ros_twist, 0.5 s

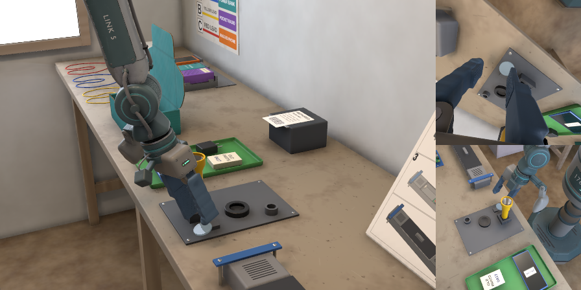R 532 -83 56, 32 -8 -95, -27 95 -17, 48. Camera 209 -918 590, 38 83 -41, 90 -43 -2

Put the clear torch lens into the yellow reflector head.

twist: {linear: {x: 0.004, y: 0.012, z: 0.000}, angular: {x: 0.30, y: 0.22, z: 0.16}}
gripper: {position: 0.048}
